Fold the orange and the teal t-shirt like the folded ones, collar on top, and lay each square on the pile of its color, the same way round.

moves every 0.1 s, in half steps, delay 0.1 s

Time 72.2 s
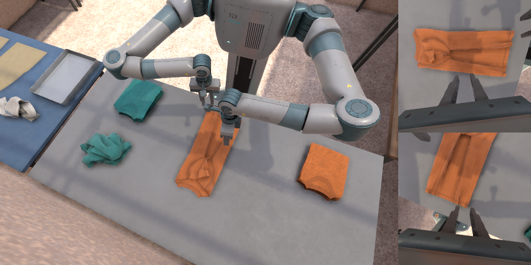C567 R504725385507600497401507510033e415660397 L526717336500599490521510597034e604633315

R497506503495454503500 L541516554504510506497
R497506503495456503500 L539516553504510506500
R497508503495456503500 L538516551504510506500
R499508504497456503500 L534518549504510506500
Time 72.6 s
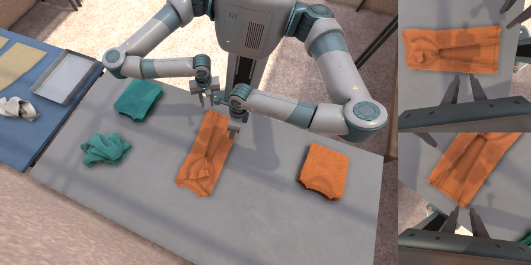C567 R503726385506600496401506485033e415659398 L532720344496600492526509596031e610635315

R499510504497454503500 L532518549503510503500
R499510502497454503500 L529520546503510505500
R499510502495454503497 L527520545503510505500
R499510502494454504500e499492497 L524520542504510506500
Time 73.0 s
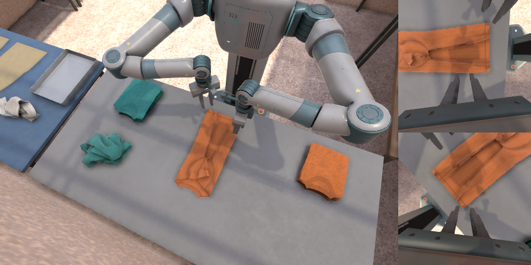C567 R503728385506600496408504461030e415659398 L537723351493600494531508595031e614639315

R499512502494454504500 L522520543504510506500
R501512503496454505500 L520522542503508503500
R501512503497456503500 L518522540499506502497
R502512501497460503500 L515522537497504501497
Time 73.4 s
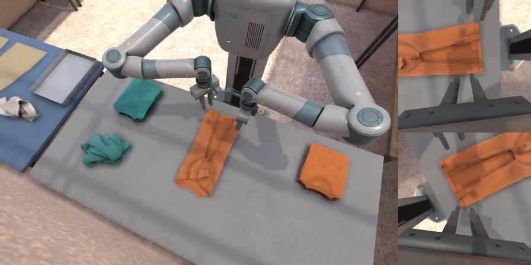C567 R503730385505600495421500439030e416658397 L540727357491599496535507593028e616643315

R502514501494464504500 L513524536
R505518504494466504500 L511526537
R507520504494468504500 L509528537498502499500
R509522505494468504500 L508530534
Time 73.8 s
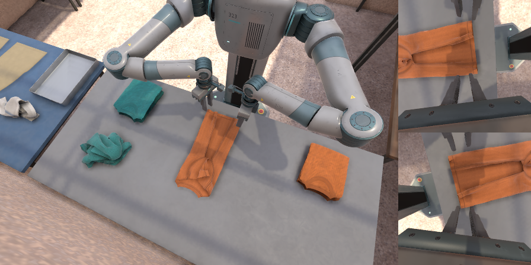C567 R503732385504600493434497425030e417659396 L542731363490599495536508593028e613647315

R511524504494470504500 L506530532497502501500
R513526506494470504500 L504530531497502501500e479528499
R515528505494470504500 L502532532
R515530505494468504500 L499532529497502501500
